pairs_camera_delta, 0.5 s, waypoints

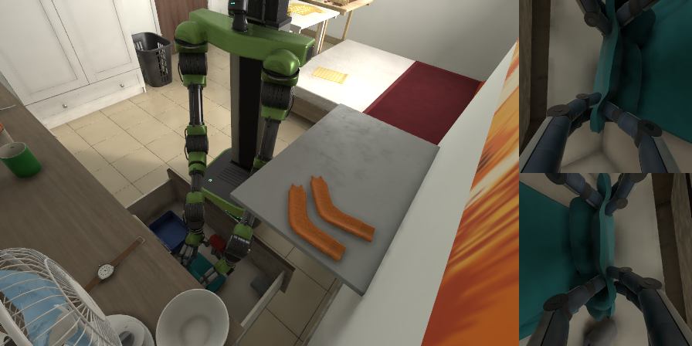R -311 393 1075, -28 94 -22, -28 -29 -91, 2, tips 0 -7 142, 12 9 147, -12 16 145. L -223 452 1028, -72 69 2, 29 28 92, 1, tips 0 2 143, 12 -13 149, -12 -19 145. Base. Camera 1487, 7 -68 -73

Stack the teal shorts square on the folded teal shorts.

R: position x=+21 y=-5 z=+36 rotation rx=+10.9 ry=+6.6 rz=-5.9 grip=-2 thumb thumb_x=+0 thumb_y=+16 thumb_z=-9 index index_x=+0 index_y=-20 index_z=-10 middle middle_x=+0 middle_y=-11 middle_z=-5 | L: position x=+22 y=-3 z=+37 rotation rx=+10.1 ry=+6.5 rz=-5.1 grip=-1 thumb thumb_x=+0 thumb_y=-17 thumb_z=-9 index index_x=+0 index_y=+25 index_z=-11 middle middle_x=+0 middle_y=+9 middle_z=-3 | base forward=+0 left=+0 turn_left=+0.0
